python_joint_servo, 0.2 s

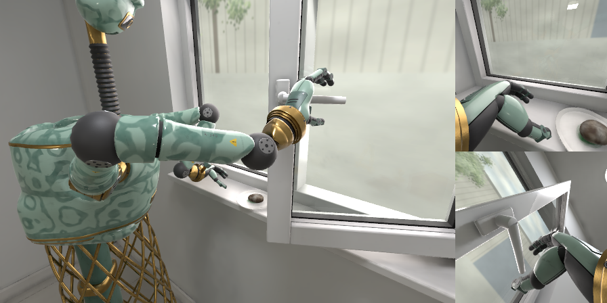R joints 148 47 21 87 -89 45 32, 533 -192 1413, 79 56 -26, 15 24 96, 61, tips 13 3 104, 18 76 106, 3 76 105. L joints 107 2 20 141 -128 -99 -112, 344 226 1053, 74 3 -68, -8 -99 -13, 62, tips 13 -2 105, 18 -76 105, 3 -76 105. Torso joints 845. Camera 331 -673 1495, 3 94 -34, 100 -5 -4
right.servo_j([2.577, 0.827, 0.372, 1.522, -1.560, 0.780, 0.551])
right.gripper.move(0.061)
right.move_thumb(0.013, 0.003, 0.104)
right.move_index(0.018, 0.076, 0.106)
right.move_middle(0.003, 0.076, 0.105)
left.servo_j([1.862, 0.035, 0.356, 2.469, -2.232, -1.733, -1.957])
left.gripper.move(0.062)
left.move_thumb(0.013, -0.002, 0.105)
left.move_index(0.018, -0.076, 0.105)
left.move_middle(0.003, -0.076, 0.105)
torso.move(0.845)

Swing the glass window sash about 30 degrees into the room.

right.servo_j([2.669, 0.926, 0.271, 1.571, -1.673, 0.815, 0.605])
right.gripper.move(0.060)
right.move_index(0.018, 0.076, 0.105)
right.move_middle(0.003, 0.075, 0.106)
left.servo_j([1.863, 0.036, 0.355, 2.469, -2.233, -1.732, -1.957])
